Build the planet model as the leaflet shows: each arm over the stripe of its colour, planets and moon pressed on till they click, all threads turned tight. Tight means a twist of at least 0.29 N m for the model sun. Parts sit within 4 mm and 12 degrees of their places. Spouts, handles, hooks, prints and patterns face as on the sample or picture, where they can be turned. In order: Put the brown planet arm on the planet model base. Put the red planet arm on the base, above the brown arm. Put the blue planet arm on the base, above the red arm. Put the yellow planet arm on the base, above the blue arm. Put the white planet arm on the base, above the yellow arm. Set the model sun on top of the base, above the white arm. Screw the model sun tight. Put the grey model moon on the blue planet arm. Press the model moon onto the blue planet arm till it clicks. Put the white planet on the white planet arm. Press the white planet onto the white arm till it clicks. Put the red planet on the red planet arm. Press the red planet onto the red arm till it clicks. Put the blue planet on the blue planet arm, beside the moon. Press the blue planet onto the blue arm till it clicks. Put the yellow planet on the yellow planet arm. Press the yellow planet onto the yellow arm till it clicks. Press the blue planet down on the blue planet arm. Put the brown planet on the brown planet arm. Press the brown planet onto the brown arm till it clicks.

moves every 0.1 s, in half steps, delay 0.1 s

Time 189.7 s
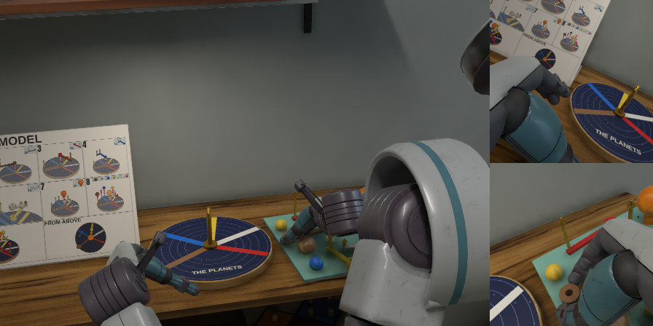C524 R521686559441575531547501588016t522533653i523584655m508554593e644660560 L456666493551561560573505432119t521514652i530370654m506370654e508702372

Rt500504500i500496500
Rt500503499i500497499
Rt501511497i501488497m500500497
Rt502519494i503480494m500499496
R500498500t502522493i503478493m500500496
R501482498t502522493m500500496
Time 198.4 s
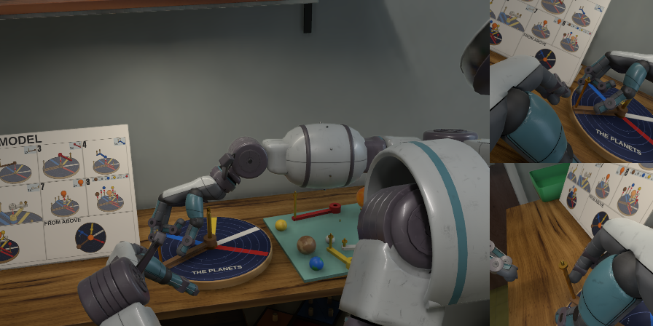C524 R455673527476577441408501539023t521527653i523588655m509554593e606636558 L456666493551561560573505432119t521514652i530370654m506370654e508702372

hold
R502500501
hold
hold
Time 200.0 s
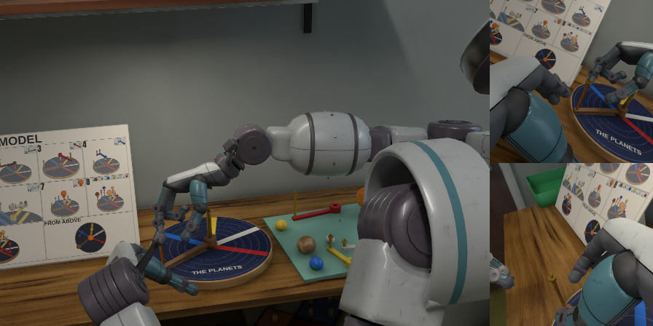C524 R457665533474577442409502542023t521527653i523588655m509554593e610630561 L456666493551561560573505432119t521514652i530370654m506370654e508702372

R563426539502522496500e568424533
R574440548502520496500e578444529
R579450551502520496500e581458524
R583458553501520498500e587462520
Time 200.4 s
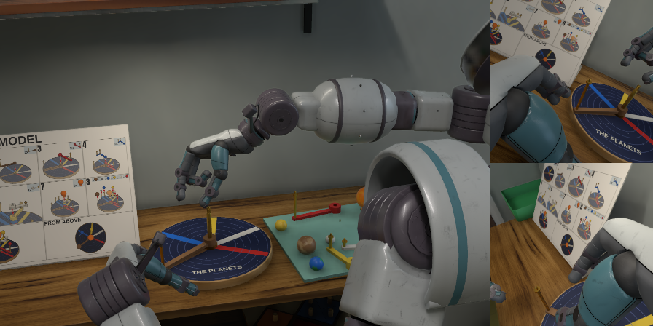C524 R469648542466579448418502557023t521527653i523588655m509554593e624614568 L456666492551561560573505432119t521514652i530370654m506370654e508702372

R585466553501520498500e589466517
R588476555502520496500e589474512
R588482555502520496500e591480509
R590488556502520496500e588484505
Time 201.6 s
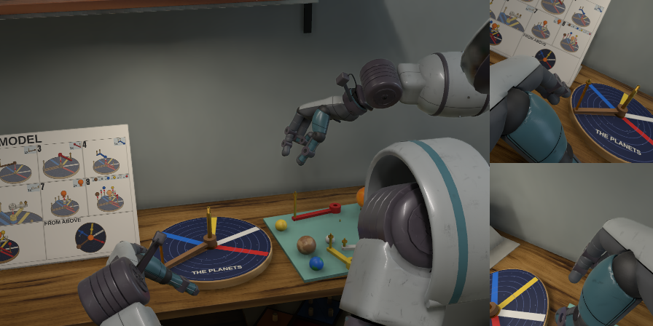C524 R524641577451582470452503587023t521527653i523588655m509554593e681605570 L456666493551561560573505432119t521514652i530370654m506370654e508702372

R580544549502520496500e568518480
R575558546502522496500e561528481
R568566542502522496500e546532482
R558578536502522496500e541540484
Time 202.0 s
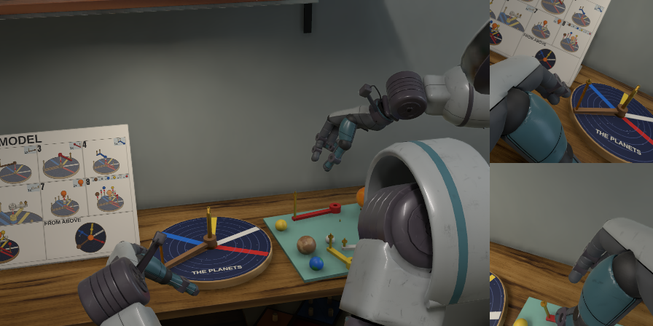C524 R544652589449583480468503595023t521527653i523588655m509554593e696609566 L456666492551561560573505432119t521514652i530370654m506370654e508702372

R547586531502522496500e526546487
R527594517502518496500e509554491
R512588507501516498500e496552495
R502558501501510498500
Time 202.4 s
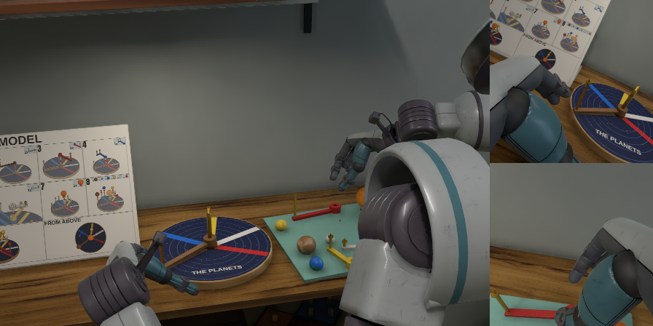C524 R554670596448585489482502598023t521527653i523588655m509554593e702619563 L456666493551561560573505432119t521514652i530370654m506370654e508702372

R500520500
hold
hold
R497518501
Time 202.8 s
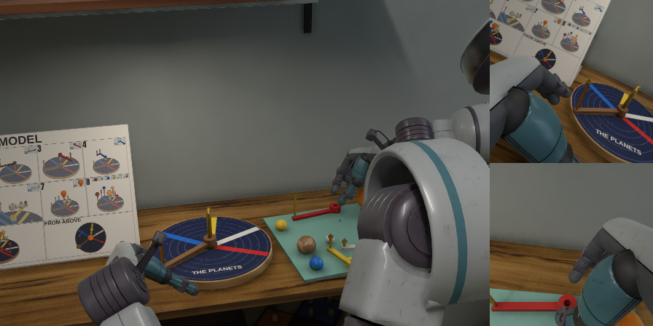C524 R554678596448585492487502599023t521527653i523588655m509554593e701624563 L456666493551561560573505432119t521514652i530370654m506370654e508702372

R495534502
R493538501
R494530499
R496518498e497504501
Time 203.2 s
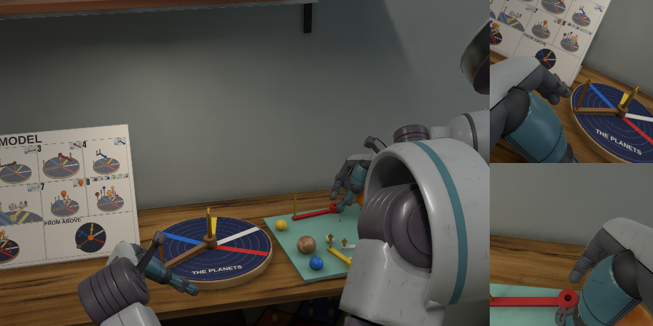C524 R553683596448585491487502599023t521527653i523588655m509554593e700627562 L456666493551561560573505432119t521514652i530370654m506370654e508702372

Re497500501
hold
hold
Rt500501500i500498500
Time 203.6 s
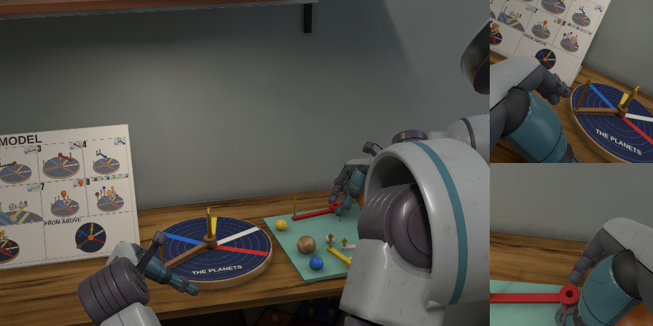C524 R553685596448585492487502599023t521527653i523588655m509554593e699628562 L456666493551561560573505432119t521514652i530370654m506370654e508702372

Rt500505500i500495500
Ri500495500
Rt500504500i501495500
Rt500504500i501495500
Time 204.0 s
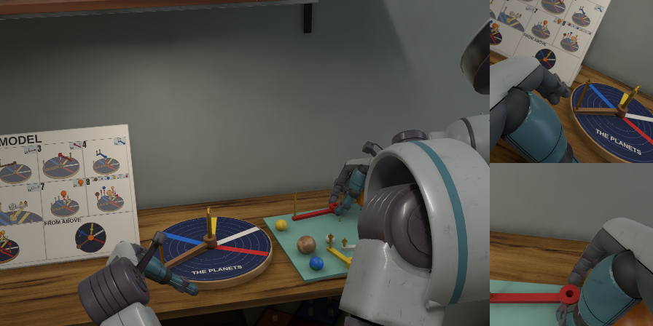C524 R553685596448585492487502599017t522532653i523583655m509554593e699628562 L456666493551561560573505432119t521514652i530370654m506370654e508702372

Ri501495500
Rt500504500i500495500
Rt500503499i500495499
Rt501512497i502487496m500500497
Rt501521494i503480493m500499496
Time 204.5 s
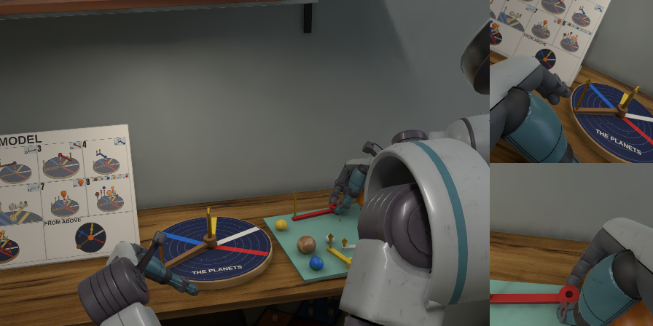C524 R553685596448585492487502599013t522534653i523579655m509554593e699628562 L456666493551561560573505432119t521514652i530370654m506370654e508702372

R500496500t502523493i503479492m500500496
R502478501t502524493i503478493m500500496
R500458500t503524493m500500496e505474503
R488440493500494500500m500500496e498462508
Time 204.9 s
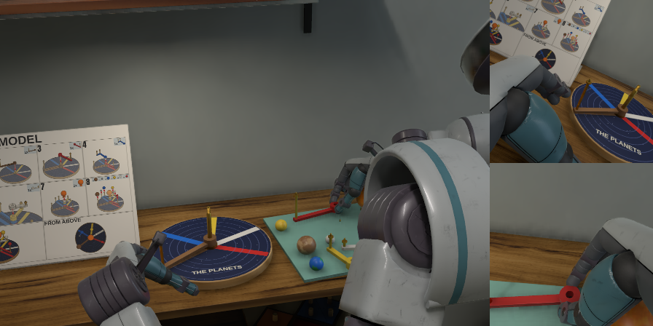C524 R553683596448585491487502599011t521535653i523577654m509554588e700628562 L456666493551561560573505432119t521514652i530370654m506370654e508702372

R470430484500486500500t504523493i504478492m500500496e486454513
R449428472500480500500e470454518
R433426463500476500500m500500496e454454521
R423432458500472500500e440458522
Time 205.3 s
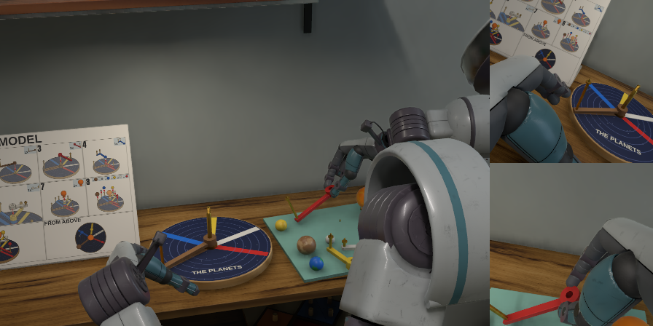C524 R547670592449585487478501598010t521535653i524577655m509554583e696619565 L456666493551561560573505432119t521514652i530370654m506370654e508702372

R418440457500472500500e438462521
R414450453500472500500m500501498e428468519
R411456451500474500500e424472518
R407464449499474502500e419478515
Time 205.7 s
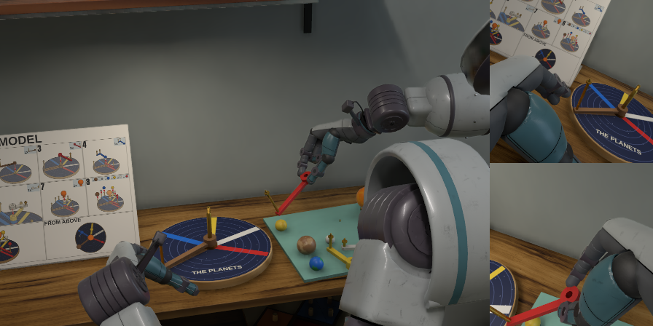C524 R530657582453585477459502591011t521535653i524577655m509554580e682610570 L456666493551561560573505432119t521514652i530370654m506370654e508702372

R405472448499472502500e418484512
R404478450500472500500e410488510
R403484449500474500500e408492506
R402490446499474502500e408498502
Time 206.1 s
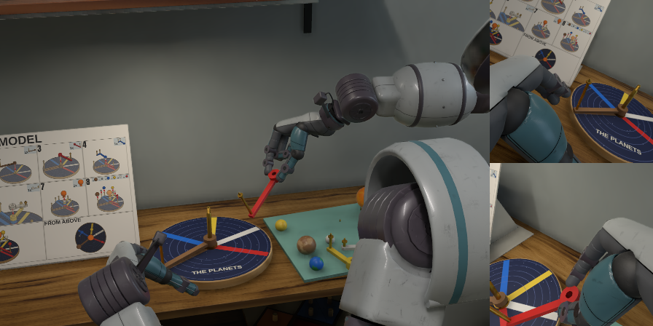C524 R510650571459585468441502581011t521535653i524577655m509555579e664606572 L456666493551561560573505432119t521514652i530370654m506370654e508702372

R402496446499474502500e403504497
R402504446499474502500e399512492
R405512448499474502500e399516488
R416522454499478502500e412522486
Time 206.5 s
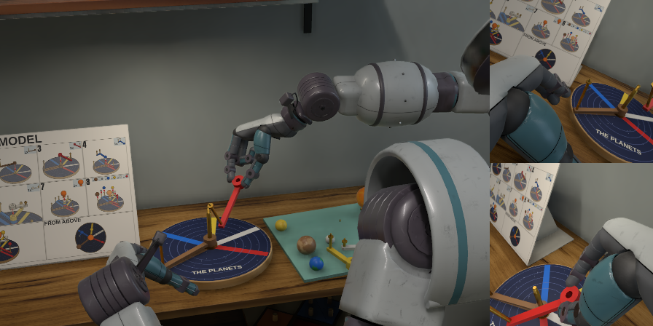C524 R491649561465585461428502569011t521535653i524577655m509555579e642606572 L456666493551561560573505432119t521514652i530370654m506370654e508702372

R433528463502482501500
R463522480t505523493m500501500
hold
R504498502499500502500
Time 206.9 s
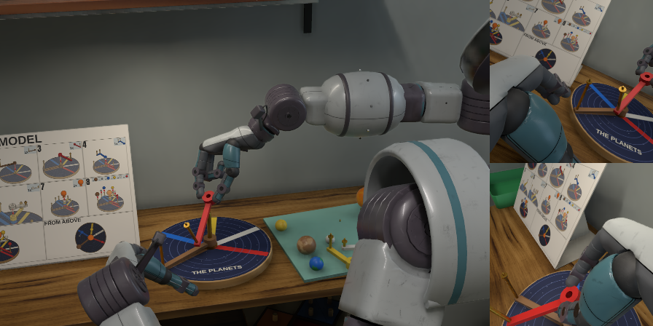C524 R475654551472585456418502557011t521535653i524577655m509555579e627610569 L456666493551561560573505432119t521514652i530370654m506370654e508702372

R504498502499500502500
hold
R498502499499500502500
R501506503486500508500
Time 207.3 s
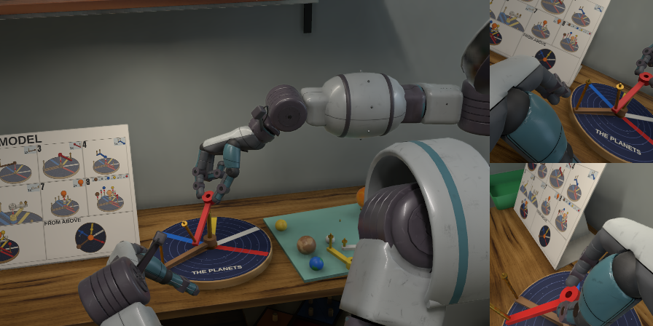C524 R475654551471585456418502557011t522535653i524577655m509556579e627611569 L456666493551561560573505432119t521514652i530370654m506370654e508702372

R503508506474500518500
R504512509468500521500
R503514506467500523500
R502518505472500519500
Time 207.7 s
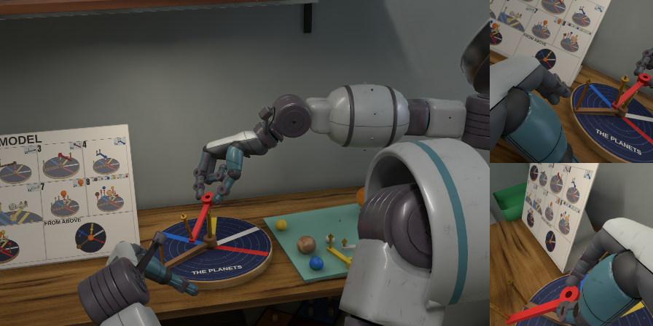C524 R475655551463574444417502556011t522535653i524577655m509556579e631622569 L456666493551561560573505432119t521514652i530370654m506370654e508702372

R501522503478500515500e515566490
R500534500488500509500e508548490
R502550501e503540490
R501560503e501538489
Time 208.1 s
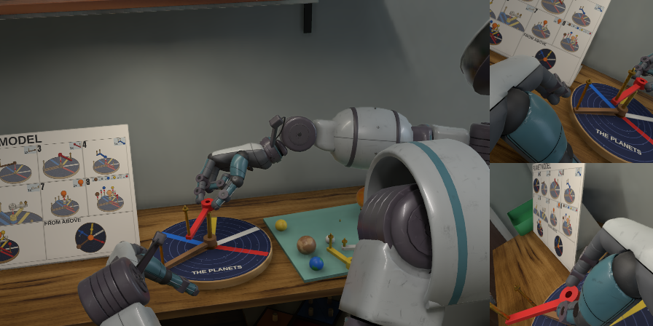C524 R475658551456560433417502556011t522535653i524577655m509556579e635637567 L456666493551561560573505432119t521514652i530370654m506370654e508702372

R501570503e500540488
R500564500e500536488
R500552500e499530490
R500528500e498516495
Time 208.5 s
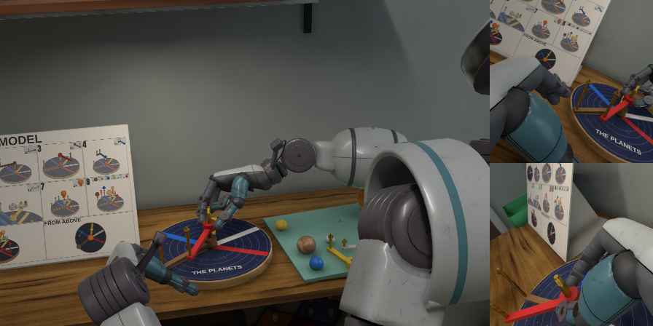C524 R475673552456559433417502556012t523535653i524577655m509556579e635645564 L456666493551561560573505432119t521514652i530370654m506370654e508702372

R500510500
hold
hold
R499500502t501512497i501489497
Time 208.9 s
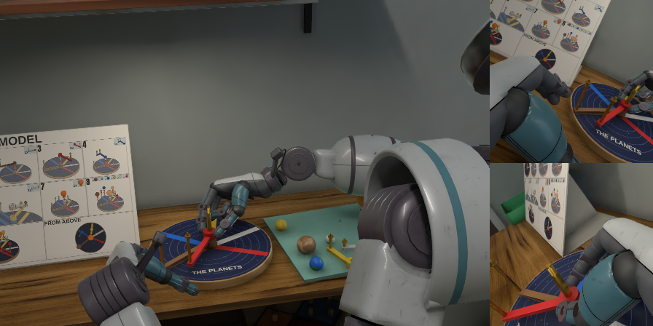C524 R475677552456559433417501556012t523535653i524577655m509556579e635647564 L456666493551561560573505432119t521514652i530370654m506370654e508702372

R499502502t500499500i500499500
Ri500501500
hold
Rt500501500i500501500
R500496500t500500499i500501500
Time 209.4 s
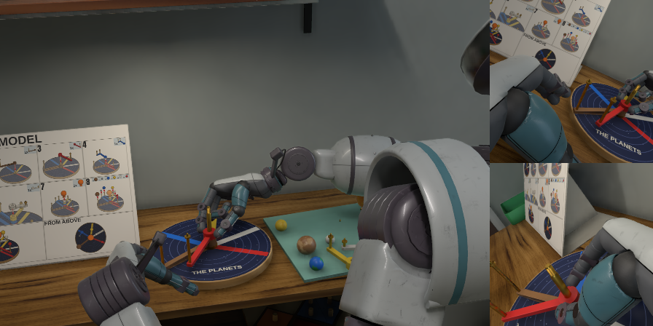C524 R475677552456560433417501556015t523532653i524579655m509556579e635647564 L456666493551561560573505432119t521514652i530370654m506370654e508702372

R504472505t500496500i499505500m500500501
R507444508501500498500t499493500i498509500m500499506
R503418495512504491500t499495500m500500507e499410527
R493410471521508482500t499499500m500500507e485366531
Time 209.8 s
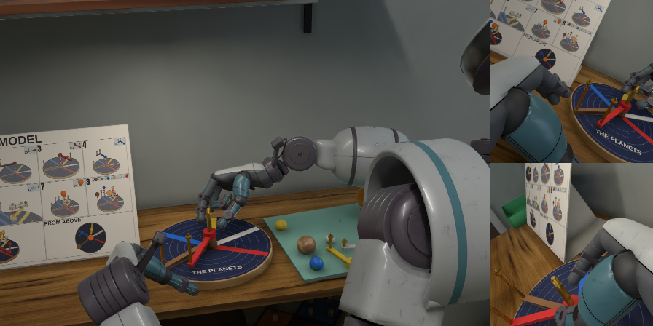C524 R476669553456561434417502556023t522527653i522586655m509555583e636644565 L456666493551561560573505432119t521514652i530370654m506370654e508702372

R481428439528510479500m500500504e462364520
R471468416529510477500m500500503e443392503
R467512406527510476500m500500503e426426489
R468544414526510478500e419460481
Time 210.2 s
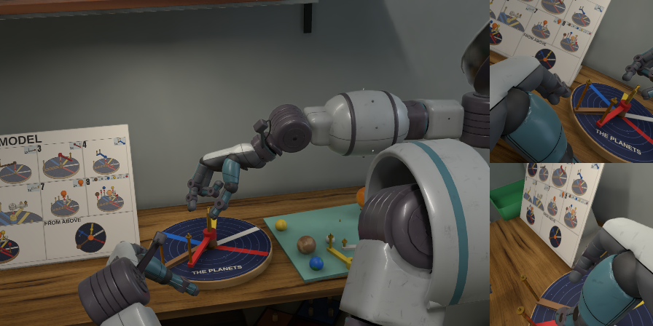C524 R472658540463579450422503563024t522527653i522589655m509555588e629619569 L456666492551561560573505432119t521514652i530370654m506370654e508702372

R474570426526510478500m500500503e419512473
R480578441527508480500e428552469
R491572458520506484500m500500502e451566473
R503558474512504491500m500499502
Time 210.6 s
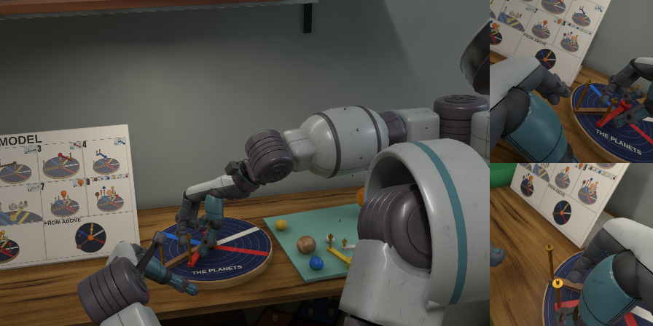C524 R467673526473591468427502568024t522527653i522589655m509555591e612619564 L456666493551561560573505432119t521514652i530370654m506370654e508702372

R512534486505500496500
R518512492501496498500
R528500495500488500500
R537498495500476500500
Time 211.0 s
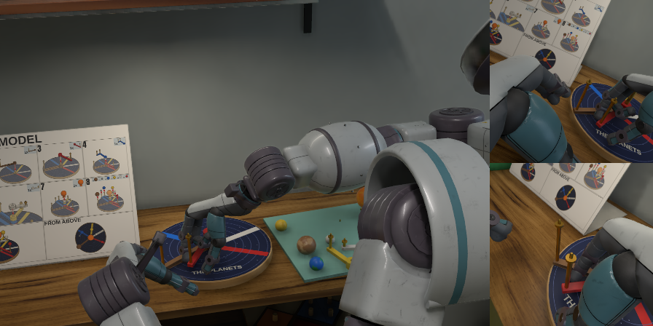C524 R470679523476593471426502567024t522527653i522589655m509554593e610626562 L456666493551561560573505432119t521514652i530370654m506370654e508702372

R548500497500468500500
R554500502500464500500e556482522
R557500509498460499500
R556498515498460499500
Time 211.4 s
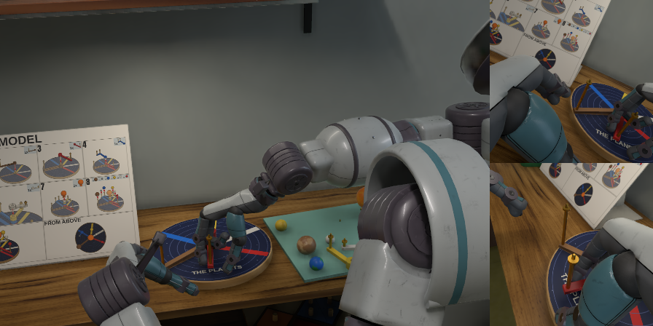C524 R481679523483593467412501548024t522527653i522589655m509554593e620624566 L456666493551561560573505432119t521514652i530370654m506370654e508702372

R555498521498460499500
R554498527498460499500
R549500536498460499500
R546500541498460499500
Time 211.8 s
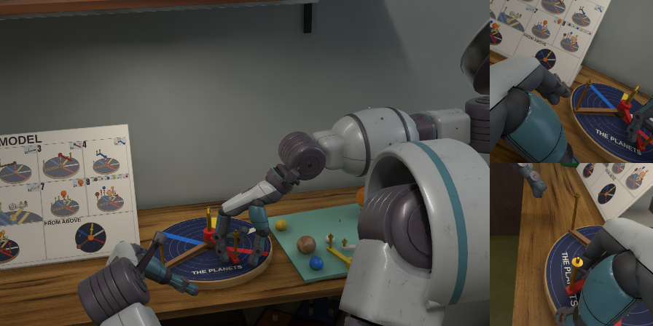C524 R493679527494593464402502521024t522527653i522589655m509554593e632622569 L456666493551561560573505432119t521514652i530370654m506370654e508702372

R538500546498460499500
R533500548498462499500
R524500543498466499500
R518498537498474499500e495512497
